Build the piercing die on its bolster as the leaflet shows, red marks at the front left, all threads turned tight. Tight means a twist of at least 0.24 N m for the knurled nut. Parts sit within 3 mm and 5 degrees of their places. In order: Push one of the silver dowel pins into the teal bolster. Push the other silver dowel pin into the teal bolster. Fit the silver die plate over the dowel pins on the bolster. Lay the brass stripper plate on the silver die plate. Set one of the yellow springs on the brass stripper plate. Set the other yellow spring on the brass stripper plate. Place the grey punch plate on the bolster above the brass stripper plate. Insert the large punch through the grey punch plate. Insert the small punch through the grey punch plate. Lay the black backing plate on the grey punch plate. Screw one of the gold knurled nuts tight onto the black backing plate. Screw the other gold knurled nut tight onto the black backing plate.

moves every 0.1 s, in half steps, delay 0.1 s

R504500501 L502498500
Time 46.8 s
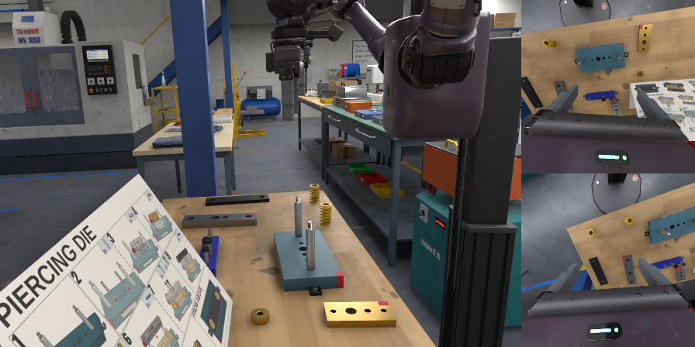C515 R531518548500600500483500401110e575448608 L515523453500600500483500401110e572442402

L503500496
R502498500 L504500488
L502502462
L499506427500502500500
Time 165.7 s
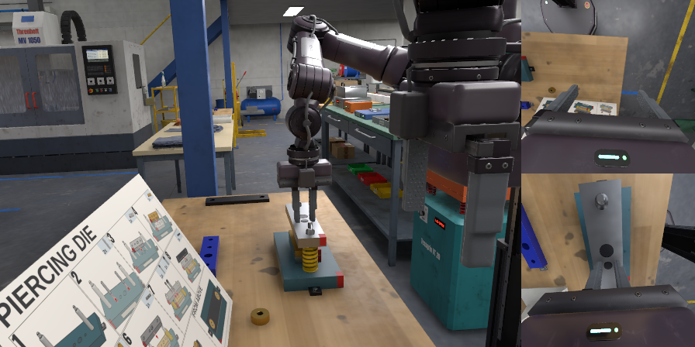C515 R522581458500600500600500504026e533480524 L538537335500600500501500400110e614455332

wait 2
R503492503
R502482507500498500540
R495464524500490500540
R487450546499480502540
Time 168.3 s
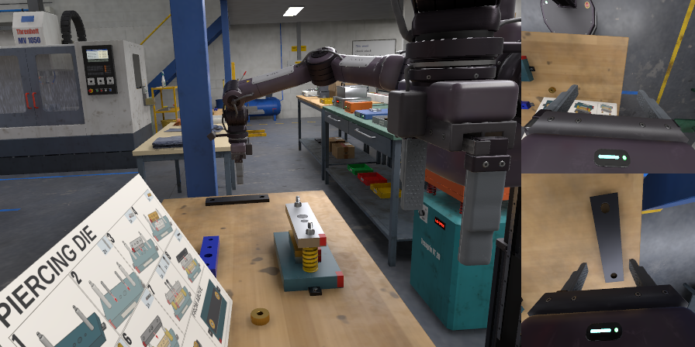C515 R481590578501600499496501600076e548499552 L538537336500600500501500400110e614455332

R499496502501498503500
hold
R503498497
hold
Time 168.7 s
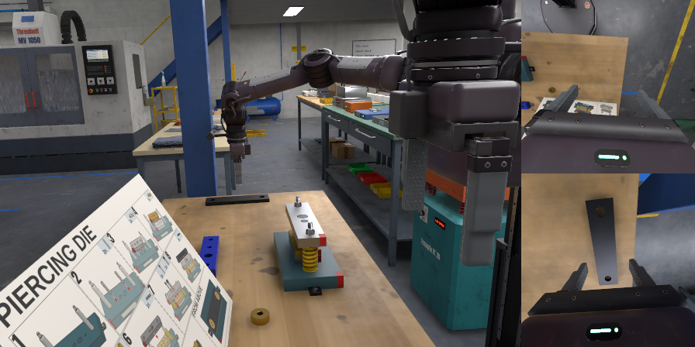C515 R480590580500600500493500600076e546500551 L538537336500600500501500400110e614455332

hold
hold
hold
hold
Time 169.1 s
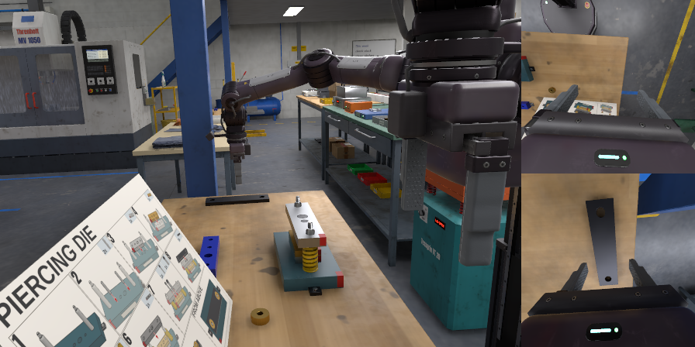C515 R480590580500600500493500600076e546500551 L538537336500600500501500400110e614455332

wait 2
R504498495
hold
R503496497
hold
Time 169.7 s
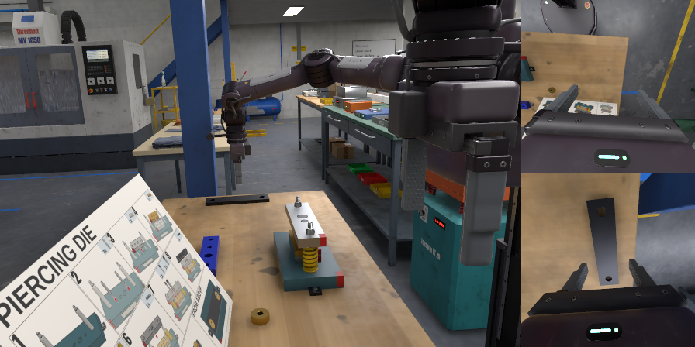C515 R480590579500600500493500600076e547500551 L538537336500600500501500400110e614455332

hold
R501506496
R500516496
R496540494
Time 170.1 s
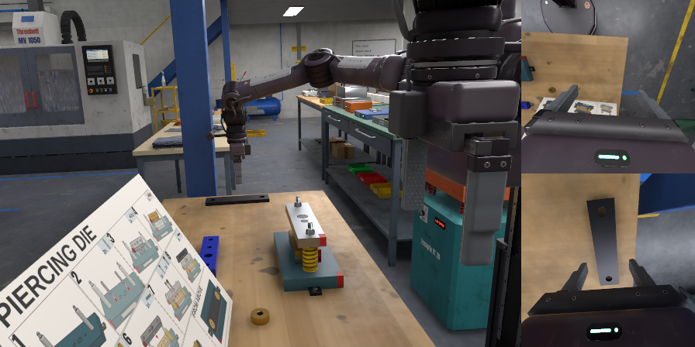C515 R480590579500600500493500600076e547500551 L538537336500600500501500400110e614455332

R492562493
R494566493e474554477
R496558494500500500460e478556473
R503538497500500500460e485536484
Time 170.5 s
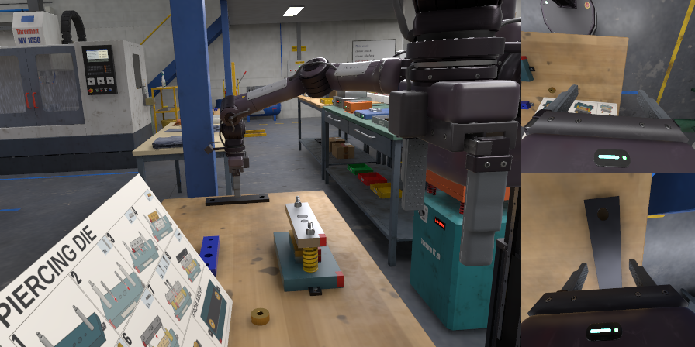C515 R478602578500600500493500600076e543508548 L538537336500600500501500400110e614455332

R503512497500500500460
R504500500
hold
R503498499502500501460
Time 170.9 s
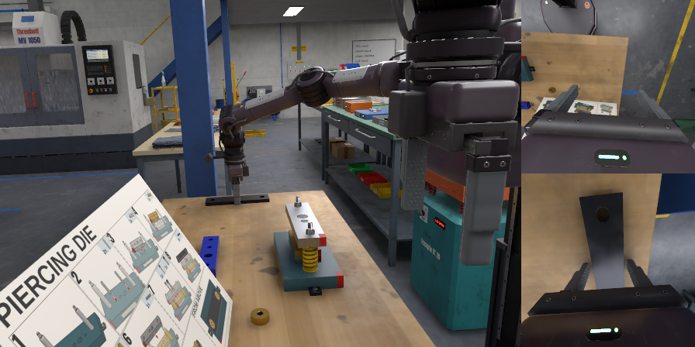C515 R477607578501600500494500600070e541513546 L538537336500600500501500400110e614455332

R503496497500500500490
R503496497500500500490
R503496499502500501490
hold
